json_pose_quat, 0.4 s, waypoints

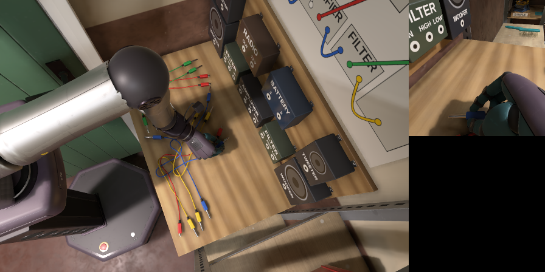R 579 -37 27, 64 4 -76, 6 -100 0, 0, tips 13 36 124, 18 58 126, 6 44 67, -10 40 60, -21 39 54. Base. Camera 404 -233 892, 15 27 -95, 92 -38 4
{"arm": {"position": [0.579, -0.037, 0.027], "rotation": [0.010, -0.939, -0.031, -0.344], "gripper": 0.000, "thumb": [0.013, 0.036, 0.124], "index": [0.018, 0.058, 0.126], "middle": [0.006, 0.044, 0.067], "ring": [-0.010, 0.040, 0.060], "little": [-0.021, 0.039, 0.054]}, "base": [0.000, 0.000, 0.000]}

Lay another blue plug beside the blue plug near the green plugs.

{"arm": {"position": [0.577, -0.037, 0.037], "rotation": [0.009, -0.939, -0.029, -0.342], "thumb": [0.019, 0.047, 0.121], "index": [0.017, 0.049, 0.122], "middle": [0.006, 0.044, 0.063], "ring": [-0.010, 0.041, 0.057], "little": [-0.021, 0.041, 0.051]}}
